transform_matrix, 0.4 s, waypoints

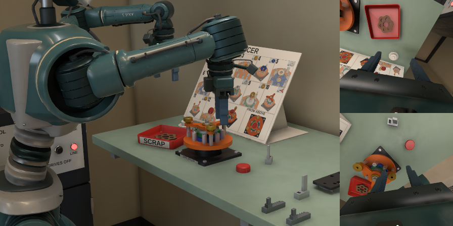R 466 -37 135, 1 0 -100, -26 -97 -1, 52. L 442 319 192, 1 0 -100, -34 94 0, 80. Base. Camera -191 -1375 554, 34 90 -26, 93 -36 -4
right matrix: 0.966 -0.259 0.010 0.466 -0.259 -0.966 0.005 -0.037 0.008 -0.007 -1.000 0.135; gripper: 0.052
left matrix: -0.939 -0.343 0.012 0.442 -0.343 0.939 -0.001 0.319 -0.011 -0.005 -1.000 0.192; gripper: 0.080
base: 0.000 0.000 0.000

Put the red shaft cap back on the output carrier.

right matrix: 0.916 0.400 0.008 0.490 0.400 -0.916 -0.002 -0.105 0.006 0.005 -1.000 0.090
left matrix: -0.939 -0.343 0.011 0.442 -0.343 0.939 0.000 0.319 -0.011 -0.004 -1.000 0.192
